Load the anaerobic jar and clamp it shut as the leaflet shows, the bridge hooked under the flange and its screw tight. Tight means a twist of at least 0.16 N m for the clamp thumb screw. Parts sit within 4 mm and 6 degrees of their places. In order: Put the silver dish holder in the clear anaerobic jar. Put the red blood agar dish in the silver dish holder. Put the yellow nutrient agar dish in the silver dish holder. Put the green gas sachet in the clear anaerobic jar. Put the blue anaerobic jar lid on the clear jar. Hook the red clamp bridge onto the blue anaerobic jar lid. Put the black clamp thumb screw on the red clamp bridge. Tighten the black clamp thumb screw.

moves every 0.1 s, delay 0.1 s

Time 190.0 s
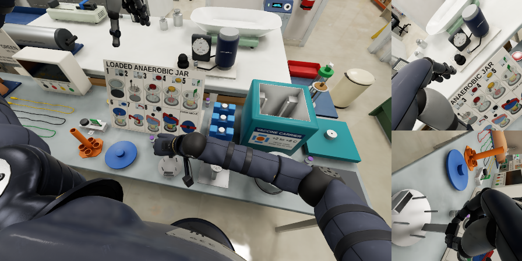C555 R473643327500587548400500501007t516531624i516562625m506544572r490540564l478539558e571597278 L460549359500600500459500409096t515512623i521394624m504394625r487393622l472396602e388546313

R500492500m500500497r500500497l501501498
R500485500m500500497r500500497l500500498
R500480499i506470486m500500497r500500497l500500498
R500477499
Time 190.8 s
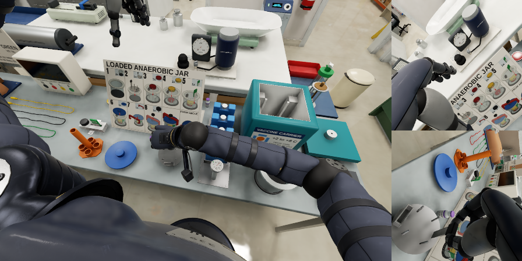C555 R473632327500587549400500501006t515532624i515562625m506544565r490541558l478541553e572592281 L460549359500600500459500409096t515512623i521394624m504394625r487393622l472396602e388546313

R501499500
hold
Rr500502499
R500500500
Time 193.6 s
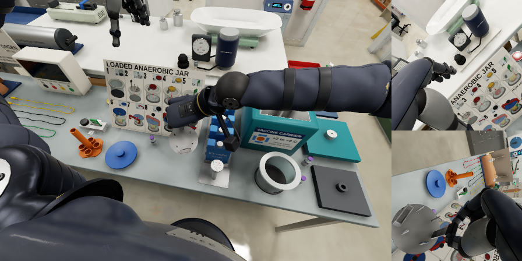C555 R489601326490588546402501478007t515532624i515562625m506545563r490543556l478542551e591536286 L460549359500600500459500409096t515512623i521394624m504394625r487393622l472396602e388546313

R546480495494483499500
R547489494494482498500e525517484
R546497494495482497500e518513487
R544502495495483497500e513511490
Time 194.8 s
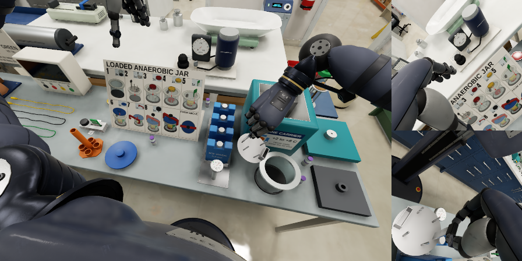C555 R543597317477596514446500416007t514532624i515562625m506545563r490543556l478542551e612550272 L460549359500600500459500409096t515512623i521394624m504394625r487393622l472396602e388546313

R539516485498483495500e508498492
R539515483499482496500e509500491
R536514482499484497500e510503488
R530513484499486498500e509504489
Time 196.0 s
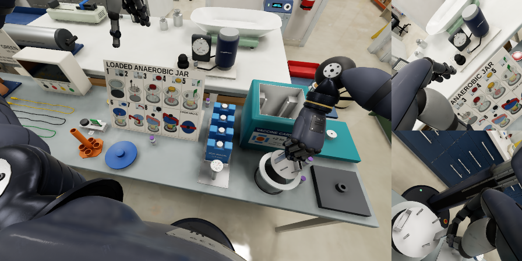C555 R568607306481598503482500402006t514532624i515562625m506545563r490543556l478542551e618551264 L460549359500600500459500409096t515512623i521394624m504394625r487393622l472396602e388546313

R498511500497504500500
R498510501497504500500t505530487
R499506501
hold
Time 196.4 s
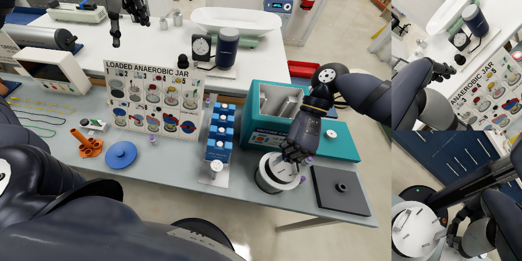C555 R567611306481598501478496403006t514532624i515562625m506545563r490543556l478542551e617554265 L460549359500600500459500409096t515512623i521394624m504394625r487393622l472396602e388546313

hold
R500503499
R500507499500499500500
R500509499
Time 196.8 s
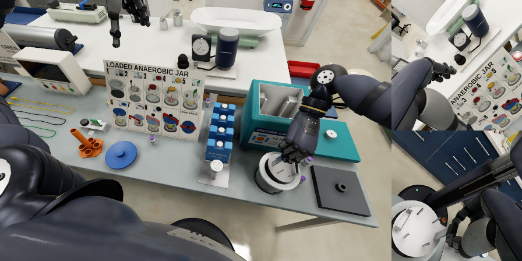C555 R567613306481598500476496403006t514532624i515562625m506545563r490543556l478542551e617555265 L460549359500600500459500409096t515512623i521394624m504394625r487393622l472396602e388546313

R500509500500499500500
R500510500
R500510500e499502501
R500512499e499503501
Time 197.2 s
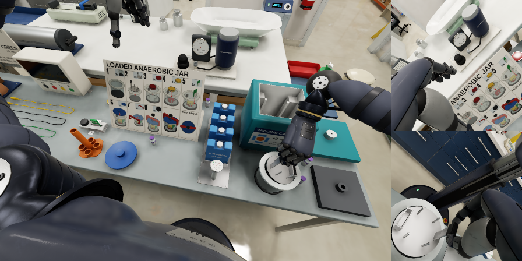C555 R567617306481598500477495403006t514532624i515562625m506545563r490543556l478542551e617557266 L460549359500600500459500409096t515512623i521394624m504394625r487393622l472396602e388546313

R500514500e498505502
R500520499501500500500
R500524498503500500500
R500529497504500499500
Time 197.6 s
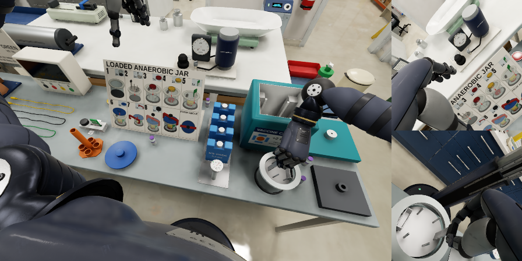C555 R567623306481598500478496403006t514532624i515562625m506545563r490543556l478542551e616559266 L460549359500600500459500409096t515512623i521394624m504394625r487393622l472396602e388546313

R500530496503500499500
R499523497502500500500
R499514499
R498508500501500501500e499502501
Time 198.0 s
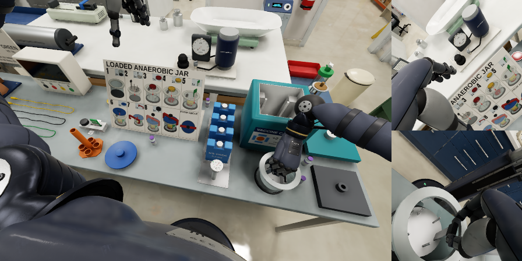C555 R567635305481598504478500403006t514532624i515562625m506545563r490543556l478542551e616565265 L460549359500600500459500409096t515512623i521394624m504394625r487393622l472396602e388546313

R496506501501500502500e498502502
R496504501501500502500e498503502
R497504501501500503500e499503501
R497505502501500504500
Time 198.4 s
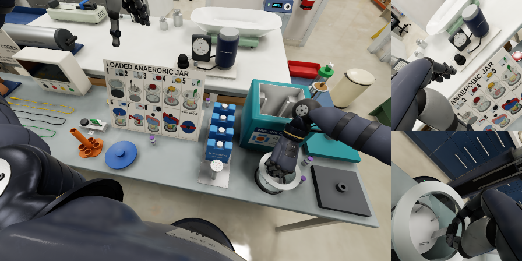C555 R566638305479598505478501403006t514532624i515562625m506545563r490543556l478542551e616566265 L460549359500600500459500409096t515512623i521394624m504394625r487393622l472396602e388546313

R497505502500500504500
R498505502500500503500
R499504501501499503500t504523491i504477491
R499503500t501508498i501492498
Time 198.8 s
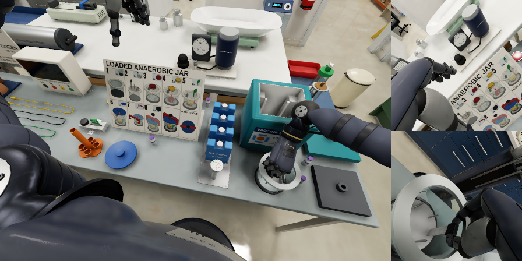C555 R564640306474596506478500403006t515532624i515562625m506545563r490543556l478542551e615568265 L460549359500600500459500409096t515512623i521394624m504394625r487393622l472396602e388546313

R500501500t500499500i500501500
Rt500498500i500502500
Rt500498500i500503500
Rt500498500i500503500
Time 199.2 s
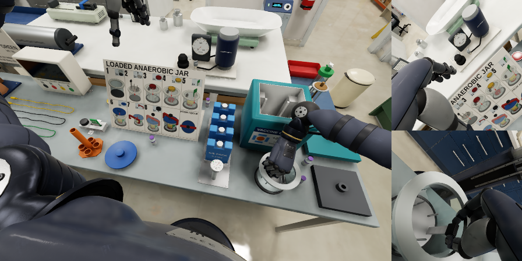C555 R564640307472596506478500402010t515529624i515564626m506545563r490543556l478542551e615568265 L460549359500600500459500409096t515512623i521394624m504394625r487393622l472396602e388546314

hold
Rt500498500i500501500m500500502r500499502l500499501
R500499500t500499500m500499506r500498504l501498503
R500495500m500500505r500497505l501498505
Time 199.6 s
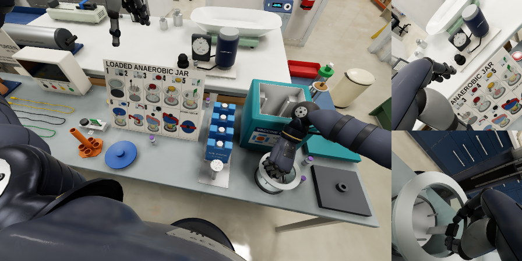C555 R564640307472596507478500402014t515527624i515567626m506545563r490543556l478542551e615568265 L460549359500600500459500409096t515512623i521394624m504394625r487393622l472396602e388546313

R500488500m500499506r500499506l500500504
R500480499m500501504l500500503
R500473500m500500502r500501503
R500464500m500500502r500500502l500500502e506482497
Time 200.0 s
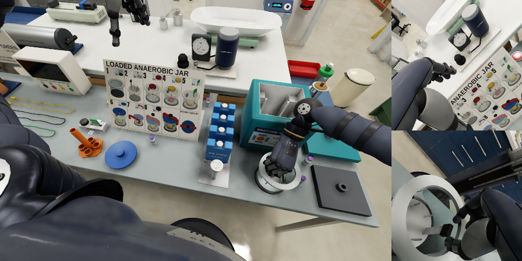C555 R564636306472596507478500402014t514527624i515567626m507544571r490541563l478540556e616566264 L460549359500600500459500409096t515512623i521394624m504394625r487393622l472396602e388546313

R500456500r500500502e506476498
R500456500m500500502
R500462500m500500502r500499501
R500478500l501499501
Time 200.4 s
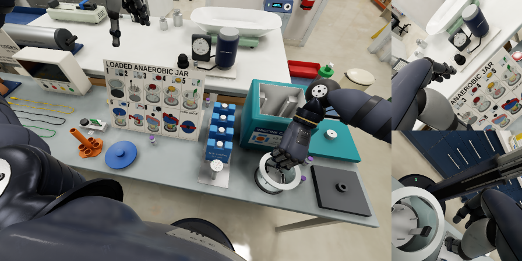C555 R564619307473596507478501402014t514527624i515567626m507544572r490541565l478540558e618558263 L460549359500600500459500409096t515512623i521394624m504394625r487393622l472396602e388546313

R500493500
hold
hold
B500500502
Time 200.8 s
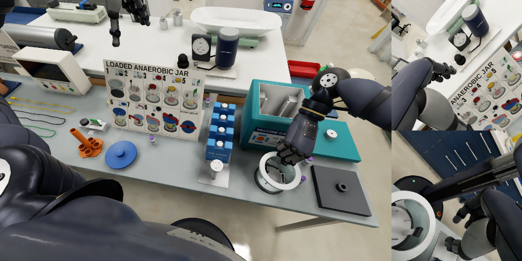C555 R564613307472596507478500402014t514527624i515567626m507544574r490540566l479539559e619556263 L460549359500600500459500409096t515512623i521394624m504394625r487393622l472396602e388546313

B500500507
B500500515
B500500524
L498500500 B500500532
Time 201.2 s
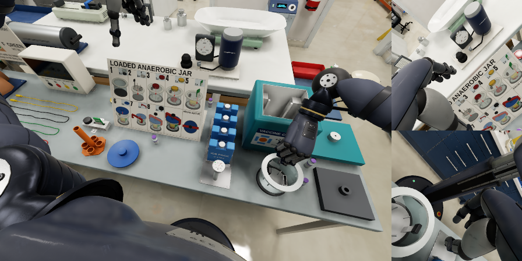C555 R564613307472596507478500402014t514527624i515567626m507544574r490540566l479539559e618556263 L460549359500600500459500409096t515512623i521394624m504394625r487393622l472396602e388546314

B500500540
L498500499 B500500547
R499500500 B500500553
B500500559
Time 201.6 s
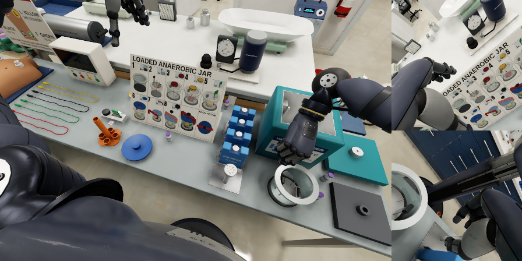C555 R564613307472596507478500402014t514527624i515567626m507544574r490540566l479539559e619556263 L459549359500600500459500409096t515512623i521394624m504394625r487393622l472396602e388546313

B500500565
L499500500 B500500570
R499499500 B500500574
B500500578
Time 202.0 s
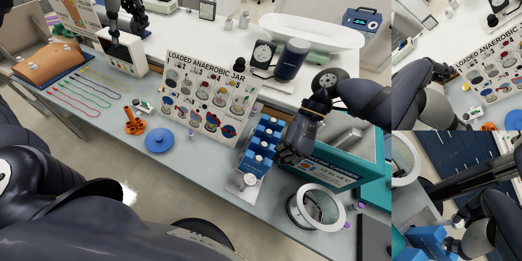C555 R564613307472596506478500402014t514527624i515567626m507544574r490540566l479539559e618556263 L459549359500600500459500409096t515512623i521394624m504394625r487393622l472396602e387546313

B500500581
R500500500 B500500583
B500500584
B500500585
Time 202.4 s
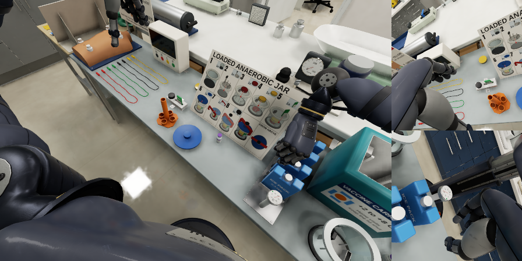C555 R564613307472596506478500402014t514527624i515567626m507544574r490540566l479539559e618556263 L459549359500600500459500409096t515512623i521394624m504394625r487393622l472396602e387546313

B500500584
B500500583
B500500581
B500500579
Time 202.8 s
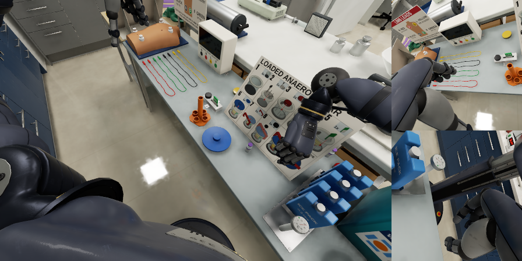C555 R564613307472596506478500402014t514527624i515567626m507544574r490540566l479539559e620556260 L459549359500600500459500409096t515512623i521394624m504394625r487393622l472396602e390546316

B500500575
B500500571
B500500566
B500500560
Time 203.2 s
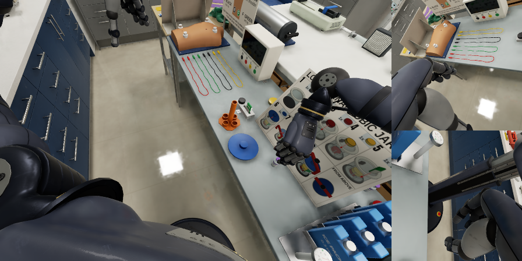C555 R564613307472596506478500402014t514527624i515567626m507544574r490540566l479539559e619556263 L459549359500600500459500409096t515512623i521394624m504394625r487393622l472396602e388546313

B500500553
R501500499 B500500547
B500500540
B500500533
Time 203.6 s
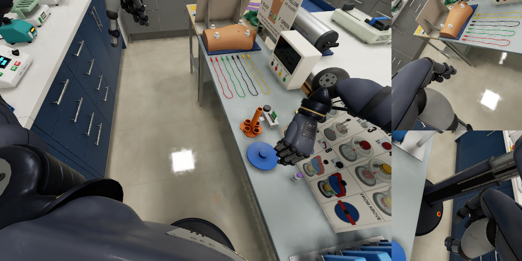C555 R564613307472596506478500402014t514527624i515567626m507544574r490540566l479539559e619556261 L459549359500600500459500409096t515512623i521394624m504394625r487393622l472396602e389546314

L502500500 B500500525
B500500517
R502500499 L502500500 B500500508
B505500502
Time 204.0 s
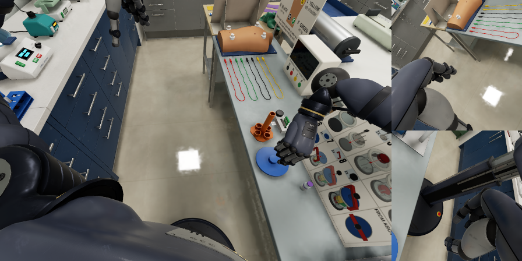C555 R564613307473596506478500402014t514527624i515567626m507544574r490540566l479539559e619556263 L460549359500600500458500409096t515512623i521394624m504394625r487393622l472396602e388546313

B518500500
B534500500
B546500500
B549500500
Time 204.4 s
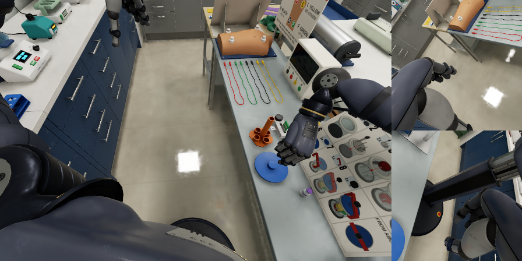C555 R564613307473596507478501402014t514527624i515567626m507544574r490540566l479539559e620556265 L460548359500600501459501409096t515512623i521394624m504394625r487393622l472396602e389547315

B544500500
B532500500
B515500500
hold
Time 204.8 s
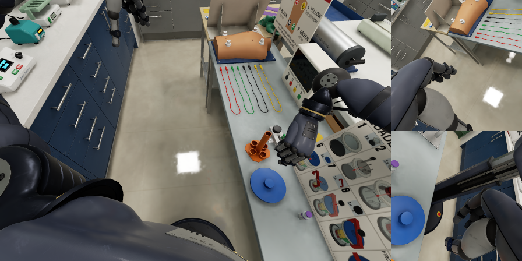C555 R564614306472596506478500402014t514527624i515567626m507544574r490540566l479539559e618556261 L460549359500600499459499409096t515512623i521394624m504394625r487393622l472396602e387546311

hold
hold
hold
hold
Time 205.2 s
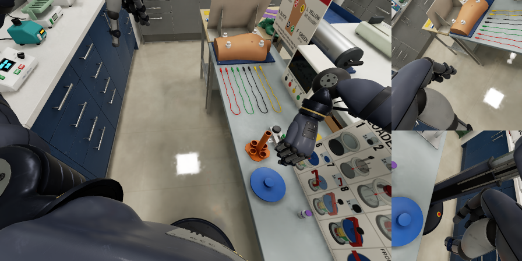C555 R564613307473596507478501402014t514527624i515567626m507544574r490540566l479539559e619556264 L460549359500600500459500409096t515512623i521394624m504394625r487393622l472396602e388547314

hold
hold
R509494498500504500500t501497500i500503500
R520488500500509500500t501489500i500511500
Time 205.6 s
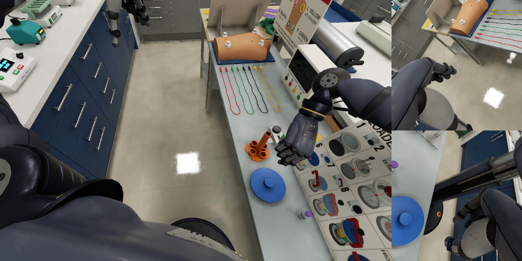C555 R564613307472596507478500402014t514526624i515567626m507544574r490540566l479539559e619556263 L460549359500600500459500409096t515512623i521394624m504394625r487393622l472396602e388546314

R531483502500514500500t501481500i500519500
R538479501500518499500t500483500i500517500
R540476500499519498500e515487475
R539476499499519498500e514486477
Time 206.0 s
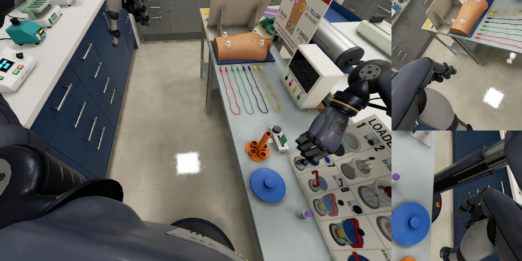C555 R576606307475596512460501408039t515510625i515585626m507544574r490540566l479539559e624553255 L460549359500600500459500409096t515512623i521394624m504394625r487393622l472396602e388546313

R538476499498519498500e510486479
R539476500498519497500t500499500
R541477502498519497500
R542477502497519497500
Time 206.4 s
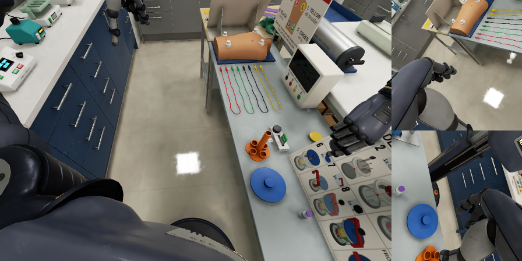C555 R593595307482597516436500423045t515505624i515588626m507544574r490540566l479539559e629547245 L460548359500600500459500409096t515512623i521394624m504394625r487393622l472396602e388546314

R542478500497519498500
R540478498497519498500
R536478491497519498500e505490484
R532479483497519498500e506489474
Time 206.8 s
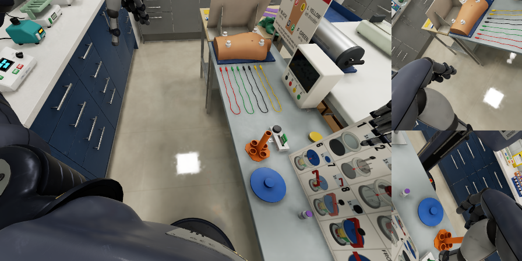C555 R613585307490598515415499447046t515505624i515588626m507544574r490540566l479539559e631544240 L460548359500600500458500409096t515512623i521394624m504394625r487393622l472396602e388546314

R530481473498519498500e508491465
R529485465498518498500
R532490460498517499500
R535497459497516500500
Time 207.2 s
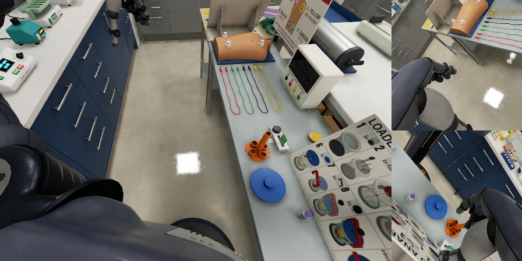C555 R625578297496599514405501470046t515505624i515588626m507544574r490540566l479539559e634541226 L460549359500600500459500409096t515512623i521394624m504394625r487393622l472396602e388546313

R537503461497514500500
R538507463498513499500
R538511463498511500500
R538515463498510500500
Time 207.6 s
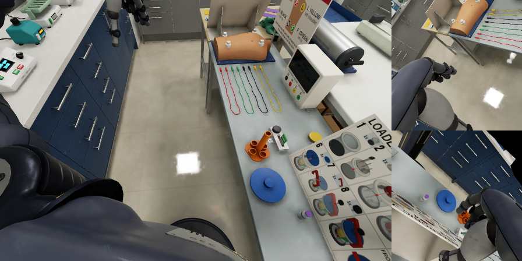C555 R643579278499599511400500493046t515505624i515588626m507544574r490540566l479539559e635544210 L460549359500600500459500409096t515512623i521394624m504394625r487393622l472396602e388546313

R536519463498508500500e498504480
R534522462498507499500e498503481
R529525462498506499500
R524529460498504500500
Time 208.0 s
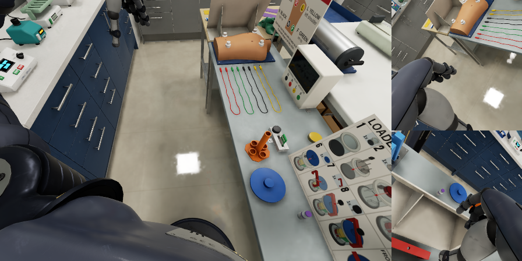C555 R658588262500600509400500505046t515505624i515588626m507544574r490540566l479539559e635546201 L460549359500600500459500409096t515512623i521394624m504394625r487393622l472396602e388546313

R516532459
R509535460498499500500
R502537461498498500500
R498539462499496500500
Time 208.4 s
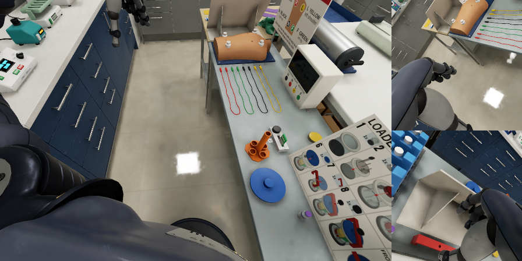C555 R664600246500600507400500507046t515505624i515588626m507544574r490540566l479539559e633549192 L460549359500600500459500409096t515512623i521394624m504394625r487393622l472396602e388546313

R495541464500495499500
R493543466500495499500
R493544468500494500500
R494545469500494500500
